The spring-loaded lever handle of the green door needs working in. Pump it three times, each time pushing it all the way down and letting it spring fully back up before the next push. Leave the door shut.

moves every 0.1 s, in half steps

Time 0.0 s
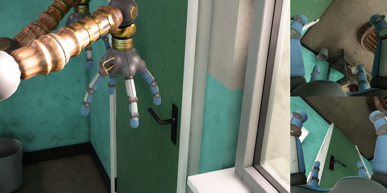C525 R488655567500600500466500594195t500390679i609500679m500609679r391500679e421598487 L443669706500600500534500406195t500610679i610500679m500390679r390500679e386639629

R496498502 L496498502
Rt500509504i495500502m500495502r505500502
Rt500544512i477502509m500477509r523501509
Rt500583508i450504512m499450512r550502512
Rt500608487i440505509m499440510r560503510
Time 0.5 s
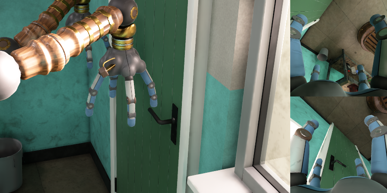C525 R488655567500600500466500594161t500417688i598501684m500598684r402500684e421598488 L443669706500600500534500406195t500610679i610500679m500390679r390500679e386639629

Rt500592472i444503503m499444503r556503503
Ri466502499m500466499r534502499
Rt500520487i484501499
Rt500510492i492500499m500492499r508500499
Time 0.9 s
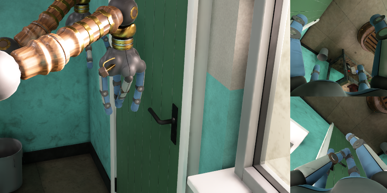C525 R488655567500600500466500594000t500524664i536505690m499536690r464504690e421598488 L443669706500600500534500406195t500610679i610500679m500390679r390500679e386639629

Rt500507494
R498500510497492493500t500504497r503500499
R499504524490482482500m500498499
R501508539488476477500t500504496m500495499
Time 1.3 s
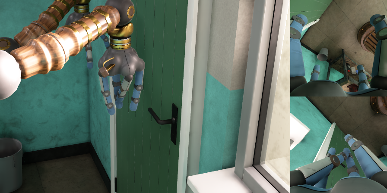C525 R488655569506600497460505591000t500526662i533505690m499536691r469504689e421597488 L443669706500600500534500406195t500610679i610500679m500390679r390500679e386639629

R503512549487474475500m500496499
R507514551487472475500t500503497
R508514553487472475500e512490534
R507514551487474475500t500502498
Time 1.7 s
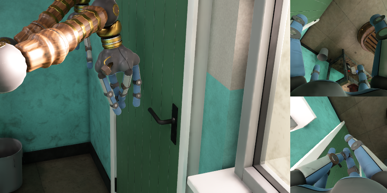C525 R491659580525596491444522580000t500527662i532505690m499536690r468504689e423595494 L443669706500600500534500406195t500610679i610500679m500390679r390500679e386639629

R505514552486474473500m500497499
R505516552487472475500t500502498
R506516554487472475500t500501499
R507516551487474475500
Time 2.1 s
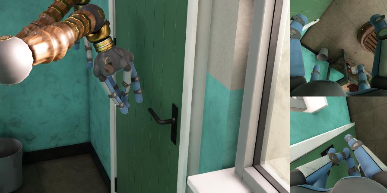C525 R494662591545589489435541564000t500526662i532505690m499535690r468504689e426594501 L443669706500600500534500406195t500610679i610500679m500390679r390500679e386639629

R505514552489474474500
R507514551489472474500t500501499e510500533
R507516551487472475500
R506516550487472475500
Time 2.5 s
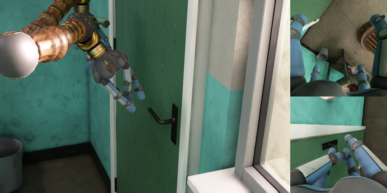C525 R497666602563577492433559546000t500526662i532505690m499534690r468504689e427594508 L443669706500600500534500406195t500610679i610500679m500390679r390500679e386639629

R507516551487472475500m500498500
R509516551487474475500t500502499
R507516551489474474500
R506516550489472474500
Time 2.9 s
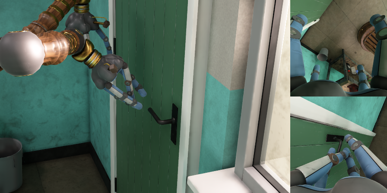C525 R499669614577564499439574526000t500526663i532505690m499535690r468504689e429596515 L443669706500600500534500406195t500610679i610500679m500390679r390500679e386639628

R508516549487472475500t500504496e507512532
R508516549487472475500t500504497e507512536
R508516549487472475500t500504496
R508516549489472474500
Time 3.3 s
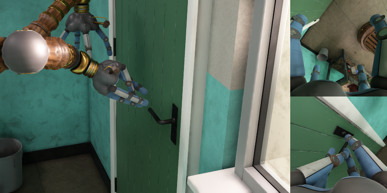C525 R502673625587549511450587506000t500527662i532505690m499536691r468504689e430598522 L443669706500600500534500406195t500610679i610500679m500390679r390500679e386639628

R510516548489474474500t500503497
R509516546487474475500
R507516543487472475500t500501498m500497499
R506512534487472475500
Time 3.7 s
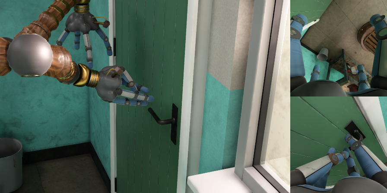C525 R505676636591534525468594489000t500526662i532505690m499536690r468504689e431602527 L443669706500600500534500406195t500610679i610500679m500390679r390500679e386639628

R505510526487472475500t500501499
R503506516492480482500
R500502504496490491500t500502498
Rt500502499
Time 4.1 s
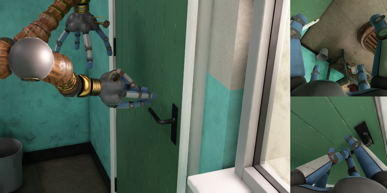C525 R505678640590524537483596479000t500526662i532505690m499535690r468504689e432604527 L443669706500600500534500406195t500610679i610500679m500390679r390500679e386639628

hold
Rt500501499
Rt500503497
hold
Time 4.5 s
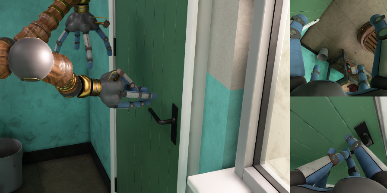C525 R505678640590524537483596479000t500526662i532505690m499535690r468504689e432604527 L443669706500600500534500406195t500610679i610500679m500390679r390500679e386639629

R496496502t500502499
hold
R496496502t500503497
Rt500501499
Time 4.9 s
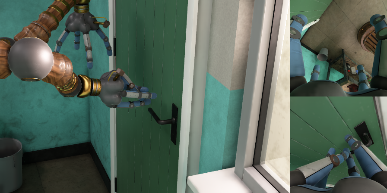C525 R505678640590524537483596479000t500527661i532505690m499535690r468504689e432604527 L443669706500600500534500406195t500610679i610500679m500390679r390500679e386639629

Rt500503497
R502500504499498498500
R523510512496490491500t500503497e502512514
R537522521493482483500t500502498
